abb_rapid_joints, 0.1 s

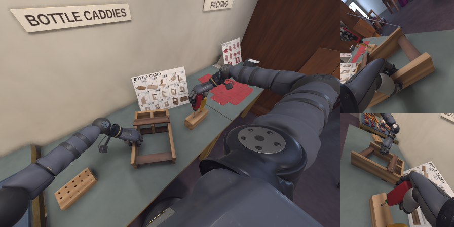R joints 66 97 -81 89 138 -63 -77, 399 -506 215, 1 12 -99, 61 78 11, 29, tips -12 25 119, 22 64 124, 7 74 126, -12 70 123, -27 68 109. L joints 67 6 -88 66 104 -62 -74, 478 -101 74, 5 -3 -100, 53 85 0, 13, tips 15 -32 124, 21 -59 125, 4 -60 126, -12 -61 122, -28 -60 109. Torso joints 761. Base. Head -40 47. Camera 111 -52 672, 52 -44 -73, -64 -76 0
T_ROB_R: MoveAbsJ [66.4,97.4,-81.2,88.8,137.9,-62.6,-76.6], vmax, fine, tool0;
T_ROB_R: g_MoveTo 28.7;
T_ROB_R: Set_thumb [-11.6,25.2,118.7];
T_ROB_R: Set_index [21.6,64.0,123.9];
T_ROB_R: Set_middle [7.1,73.8,125.6];
T_ROB_R: Set_ring [-12.1,70.5,123.0];
T_ROB_R: Set_little [-27.4,68.3,109.4];
T_ROB_L: MoveAbsJ [66.8,6.4,-88.4,66.0,103.9,-62.4,-73.7], vmax, fine, tool0;
T_ROB_L: g_MoveTo 13.1;
T_ROB_L: Set_thumb [15.5,-31.5,124.4];
T_ROB_L: Set_index [21.4,-59.2,125.4];
T_ROB_L: Set_middle [4.1,-60.0,125.6];
T_ROB_L: Set_ring [-11.7,-60.6,121.6];
T_ROB_L: Set_little [-27.9,-59.9,109.3];
Set_torso [761.1];
Set_base [0.0,0.0,0.0];
Set_head [-40.2,47.0];

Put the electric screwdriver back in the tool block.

T_ROB_R: MoveAbsJ [65.3,96.6,-82.8,88.2,139.0,-60.6,-78.8], vmax, fine, tool0;
T_ROB_R: g_MoveTo 14.1;
T_ROB_R: Set_thumb [1.9,54.2,111.8];
T_ROB_R: Set_index [20.6,50.3,119.1];
T_ROB_R: Set_middle [5.8,62.3,122.0];
T_ROB_R: Set_ring [-11.2,66.4,122.4];
T_ROB_R: Set_little [-27.3,68.8,109.4];
T_ROB_L: MoveAbsJ [66.8,6.4,-88.4,65.9,103.9,-62.4,-73.6], vmax, fine, tool0;
T_ROB_L: g_MoveTo 0.0;
T_ROB_L: Set_thumb [17.4,-50.5,118.4];
T_ROB_L: Set_index [20.6,-49.3,121.8];
T_ROB_L: Set_middle [3.5,-55.9,124.1];
T_ROB_L: Set_ring [-12.1,-59.3,121.2];
T_ROB_L: Set_little [-27.7,-58.3,109.4];
